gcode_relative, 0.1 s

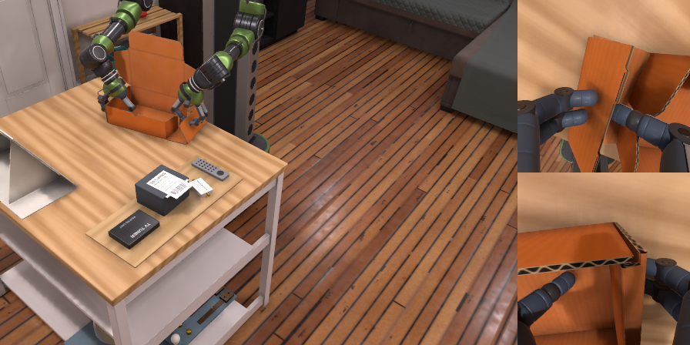R 634 -100 14, -6 -3 -100, 4 -100 3, 60, tips 0 -39 138, 12 38 139, -12 38 139. L 605 180 48, 10 -7 -99, 22 -97 10, 13, tips 0 11 130, 12 -15 131, -12 -23 130. Base. Camera 1905 957 1051, -73 -28 -63, -40 91 6

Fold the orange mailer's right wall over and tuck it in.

T1 G91 G1 X0.0 Y0.0 Z0.0 A0.0 B0.0 C0.0 S69.4
T2 G91 G1 X-5.3 Y-0.8 Z0.8 A2.3 B0.8 C0.0 S9.5
T2 M100 (thumb) 0.0 -1.4 0.0
